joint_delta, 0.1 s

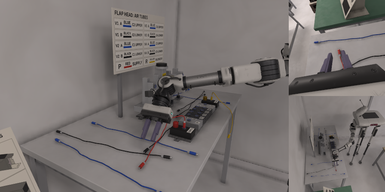R joints -76 94 107 60 125 71 -90, 678 637 951, -4 71 -70, 100 6 0, 29. Torso joints 688. Base. Camera 342 1201 1300, 51 -81 -28, -85 -53 1

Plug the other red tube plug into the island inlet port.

R525469513445515480495500 B500500500
